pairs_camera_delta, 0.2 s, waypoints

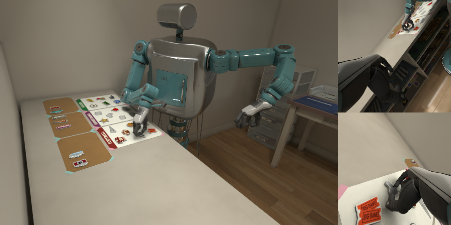R -145 110 1020, -7 91 41, -47 34 -82, 12, tips 18 27 107, 18 64 108, 6 45 63. L 330 70 875, -7 91 42, 94 -8 32, 28, tips 16 -17 107, 16 -76 107, 6 -44 75. Base. Camera 535, 7 -91 -41

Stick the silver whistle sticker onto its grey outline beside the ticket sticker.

R: position x=+0 y=+6 z=+3 grip=-12 thumb thumb_x=+0 thumb_y=+8 thumb_z=-3 index index_x=+2 index_y=-8 index_z=-4 middle middle_x=+0 middle_y=+0 middle_z=+0 | L: position x=+0 y=+0 z=+0 grip=+1 thumb thumb_x=+0 thumb_y=+0 thumb_z=-1 index index_x=+0 index_y=+0 index_z=+0 middle middle_x=+0 middle_y=+0 middle_z=+0 | base forward=+0 left=+0 turn_left=+0.0
